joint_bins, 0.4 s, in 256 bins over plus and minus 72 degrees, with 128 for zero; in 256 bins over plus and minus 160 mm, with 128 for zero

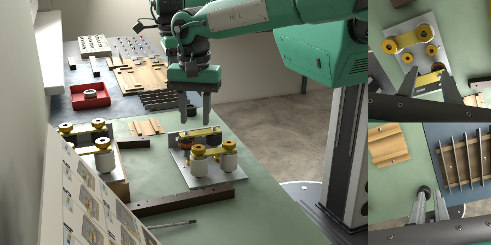R joints 91 40 -86 117 93 -93 88, 496 -134 122, 0 1 -100, -19 -98 -1, 15. L joints 115 38 -117 108 105 -74 117, 556 176 120, 1 0 -100, 81 -58 0, 40. Torso joints 488. Base. Camera 879 964 504, -32 -85 -42, -93 37 -3

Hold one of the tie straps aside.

128 128 128 128 128 128 128 34 123 125 134 134 124 127 59 93 128 128 128 128
